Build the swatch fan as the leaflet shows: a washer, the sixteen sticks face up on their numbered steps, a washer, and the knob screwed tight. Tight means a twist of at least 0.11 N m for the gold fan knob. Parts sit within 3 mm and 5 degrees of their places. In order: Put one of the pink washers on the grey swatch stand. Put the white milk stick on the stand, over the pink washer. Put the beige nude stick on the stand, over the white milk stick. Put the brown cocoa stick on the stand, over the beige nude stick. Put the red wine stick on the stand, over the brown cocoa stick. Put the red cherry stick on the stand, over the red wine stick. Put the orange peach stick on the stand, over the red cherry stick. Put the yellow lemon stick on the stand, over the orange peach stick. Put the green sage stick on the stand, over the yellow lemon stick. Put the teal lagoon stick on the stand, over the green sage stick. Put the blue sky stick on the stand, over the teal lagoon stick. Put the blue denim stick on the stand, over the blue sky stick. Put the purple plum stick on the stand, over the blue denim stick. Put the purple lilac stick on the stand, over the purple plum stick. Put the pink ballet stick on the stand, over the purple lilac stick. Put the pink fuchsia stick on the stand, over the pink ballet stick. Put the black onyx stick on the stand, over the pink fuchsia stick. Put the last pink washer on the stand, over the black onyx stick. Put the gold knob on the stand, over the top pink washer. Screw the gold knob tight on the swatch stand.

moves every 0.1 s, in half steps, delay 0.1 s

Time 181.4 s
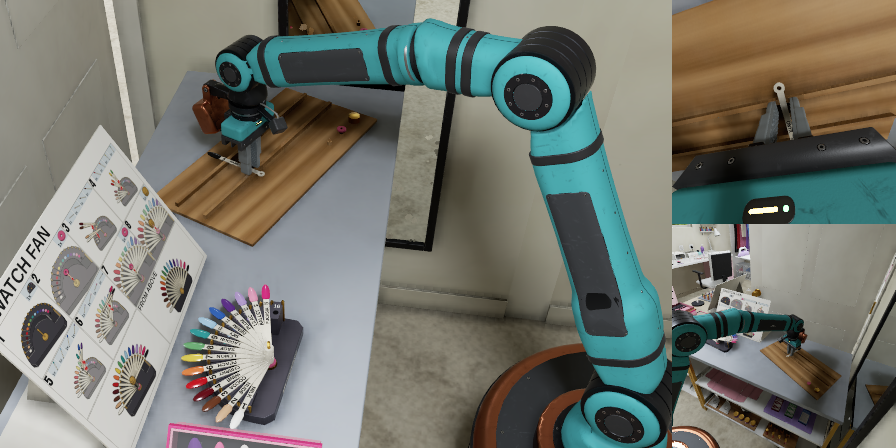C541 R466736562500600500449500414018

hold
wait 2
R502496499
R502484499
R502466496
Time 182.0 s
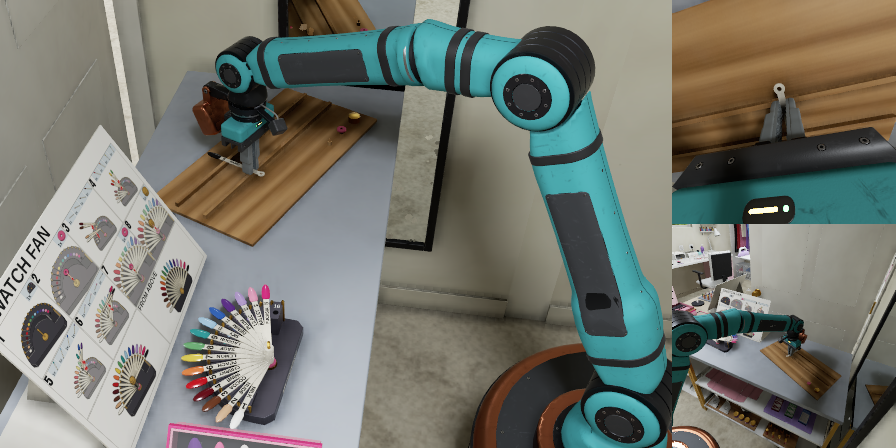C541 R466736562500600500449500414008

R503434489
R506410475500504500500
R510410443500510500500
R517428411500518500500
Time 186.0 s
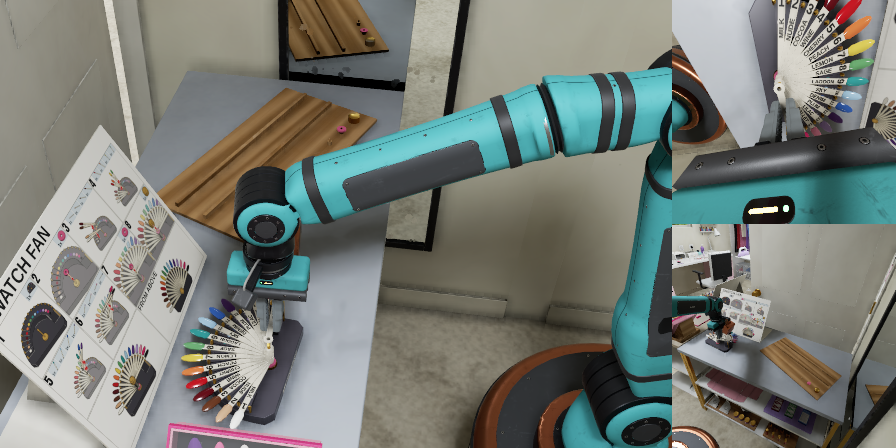C541 R483722447500600500400500509008

R502506500
R502510500
R502512500
R502516500
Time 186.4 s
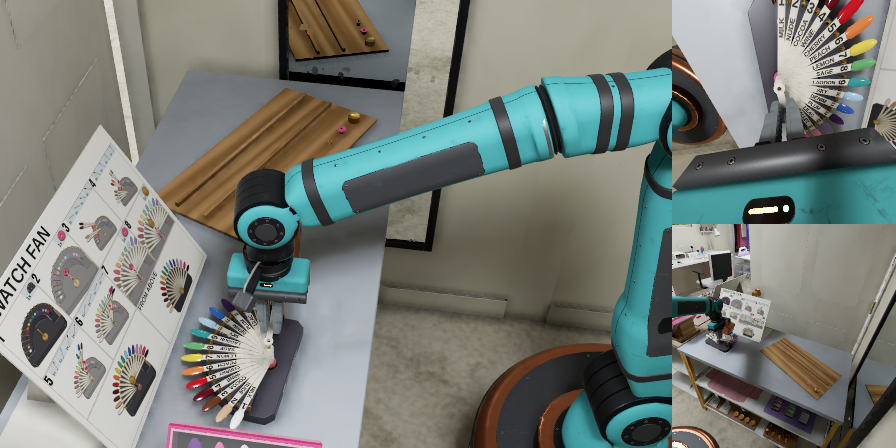C541 R483723447500600500400500509008

R502518500
hold
hold
hold
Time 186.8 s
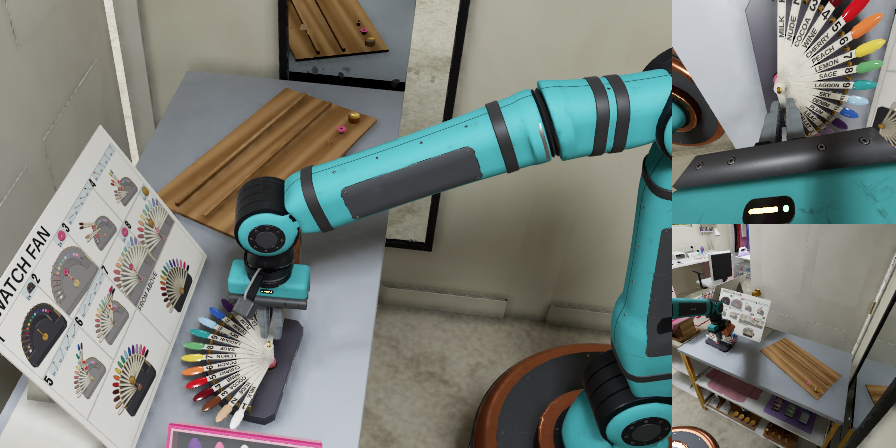C541 R483727447500600500400500509008

R500500500500500500510
R500500500500500500507
R502496500
R502482500
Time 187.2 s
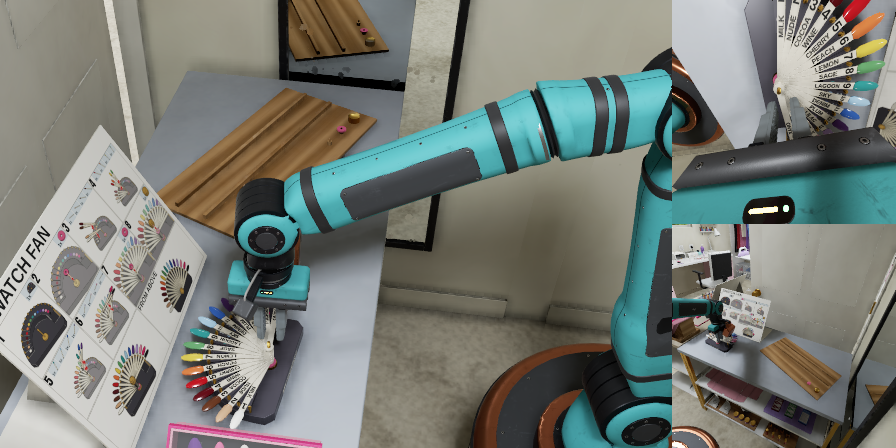C541 R483727447500600500400500509015

R502466504
R506456522500498500500
R510456547500496500514
R518468587500492500500
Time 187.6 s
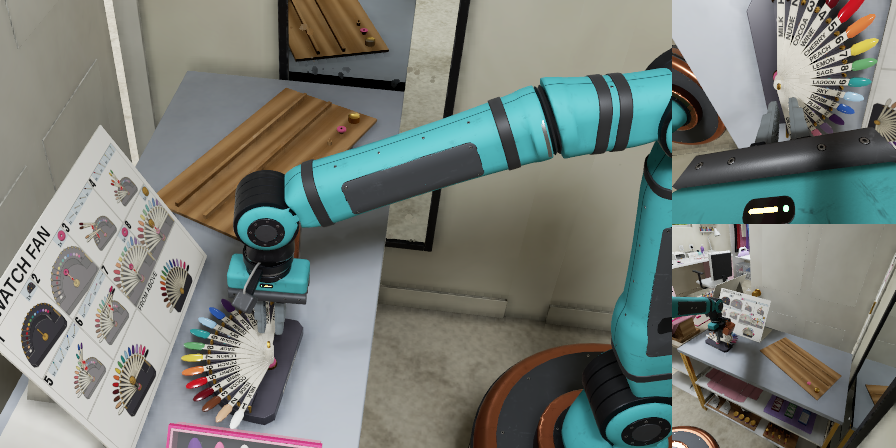C541 R483722449500600500400500508015

R524480620500488500500
R528492644500480500500
R530498653500470500500
R532498655502460500500
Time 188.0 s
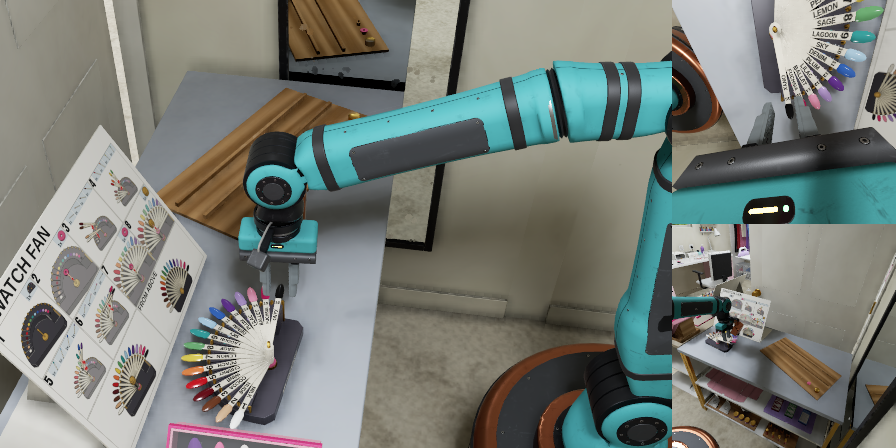C541 R486719466500600499400500502029

R533498657502452500500
R533498659502448500500
R532498659502446500500
R531498657502446500500
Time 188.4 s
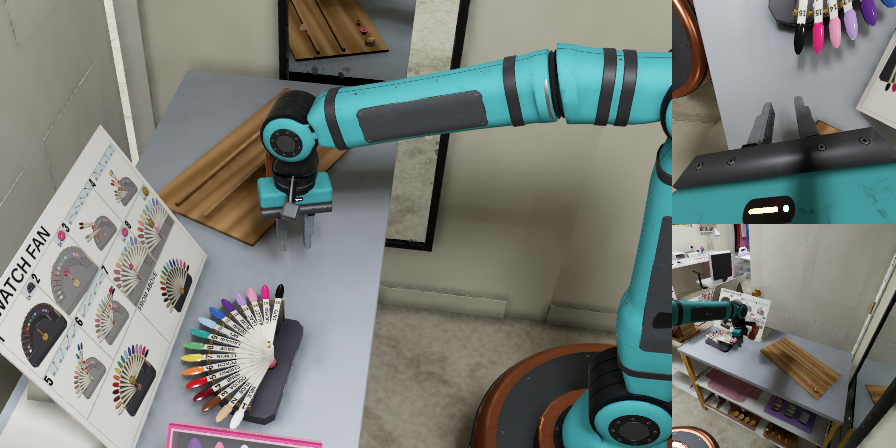C541 R491719492500600499403500477029

R532498657502446501500
R530498657502444501500
R532498658502444501500
R532498658503444499500
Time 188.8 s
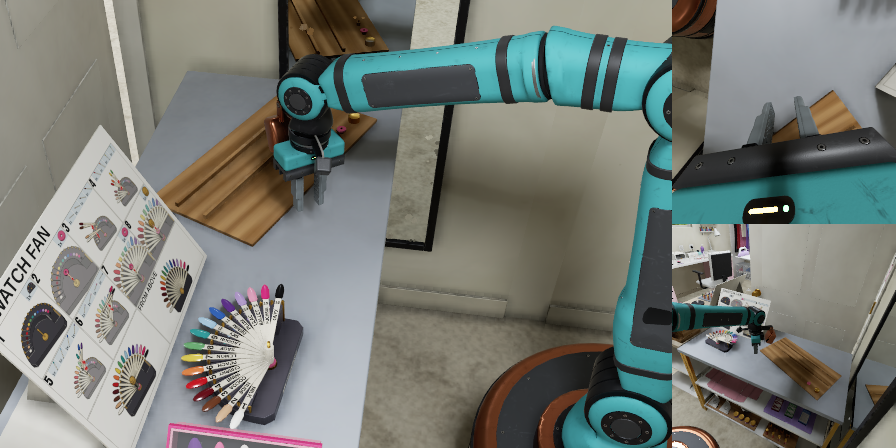C541 R496719519500600499415499448029

R531498657503444500500
R530498658503444500500
R531498657503444500500
R532498658503446500500
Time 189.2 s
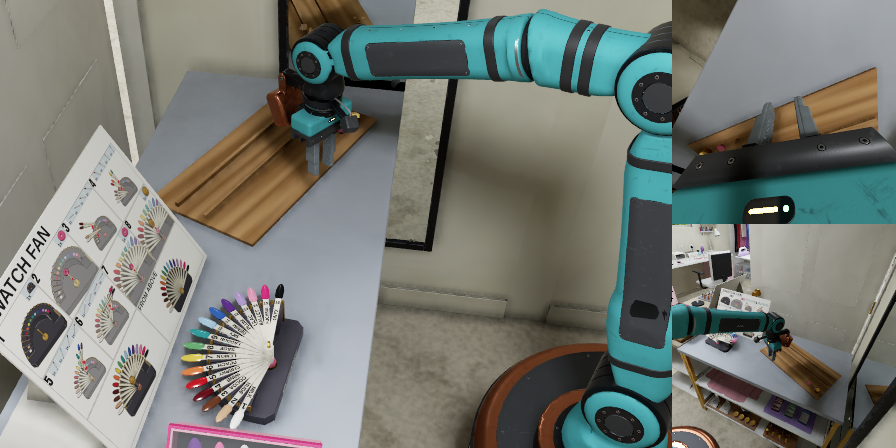C541 R501719548500600499439499421029

R532498656503448500500
R531498658503454501500
R530498657502460499500
R530502652502468499500
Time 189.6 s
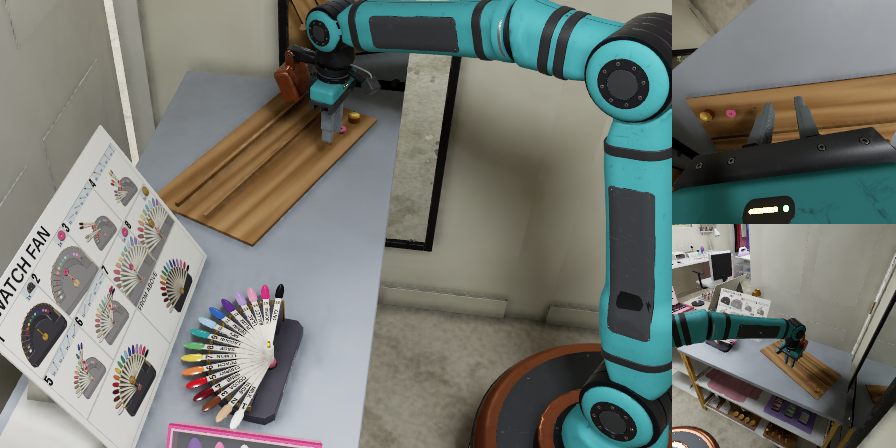C541 R506719572500600499462499407029

R527508639502478499500
R522524604502486499500
R515540566
R507546531
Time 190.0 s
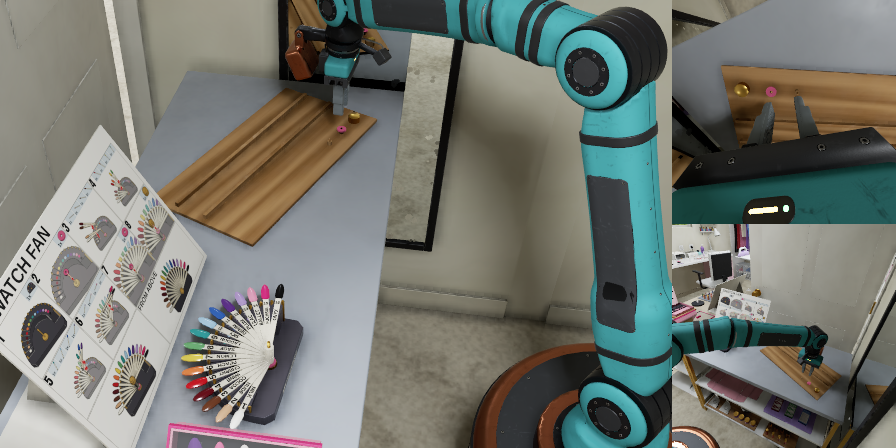C541 R510720596500600500477500403029

R503542512
R502526502
hold
hold
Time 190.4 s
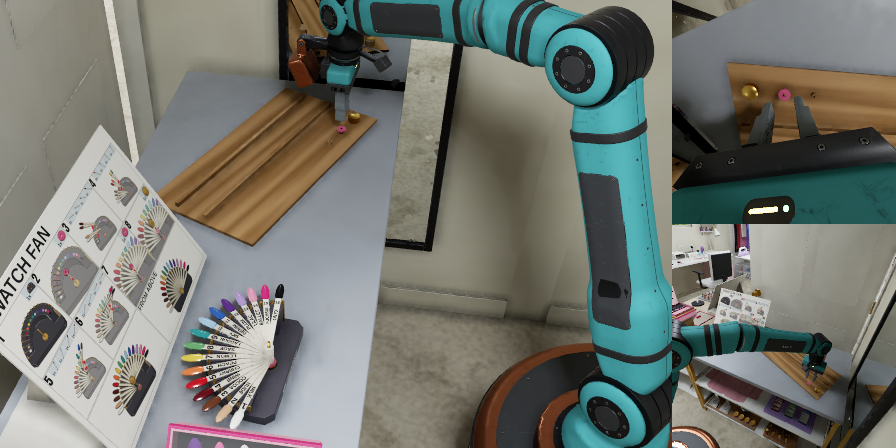C541 R511728600500600500478500402029

hold
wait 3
R501496496
hold
hold
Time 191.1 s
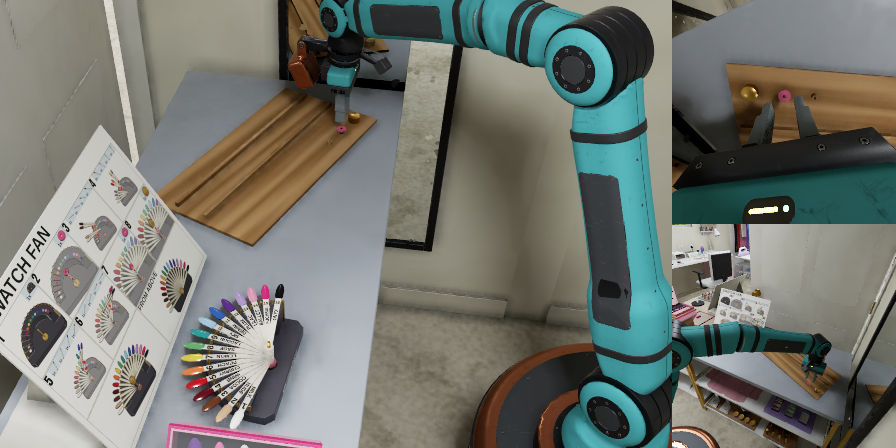C541 R511728600500600500478500402029

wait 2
R502506500
R502518500
R502534500
R502540500
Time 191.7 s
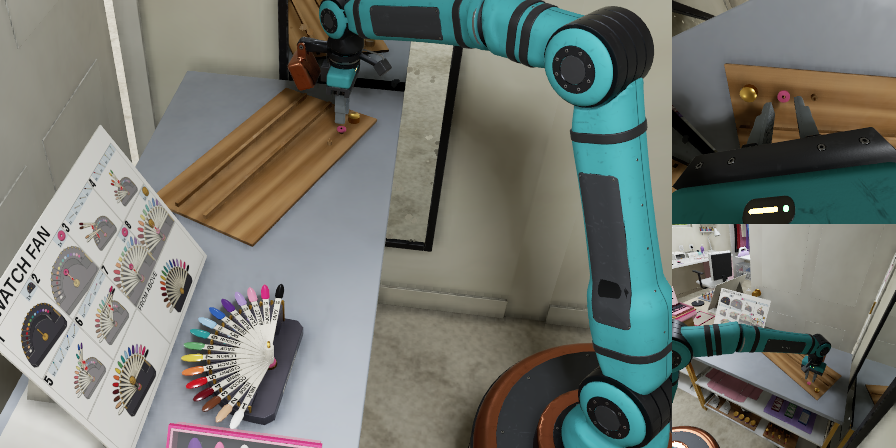C541 R511729600500600500478500402029

R502536500
R502524500
R502512498
R502502498500500502483
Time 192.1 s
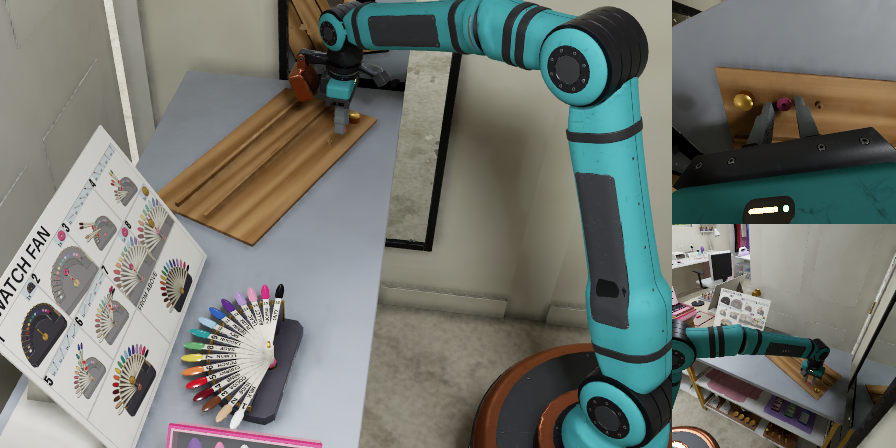C541 R511736600500600500478500402029

hold
hold
hold
R502496500500500500492
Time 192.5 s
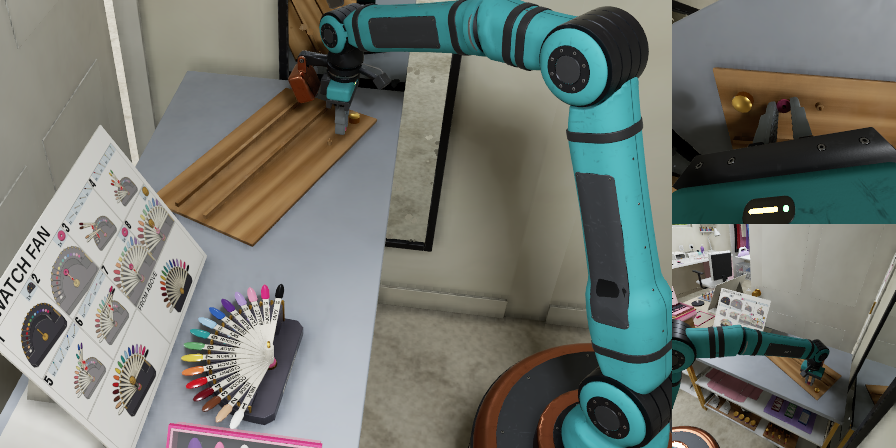C541 R511737600500600500478500402018

R502482500
R502464498
R499432488
R496408472
R490410439
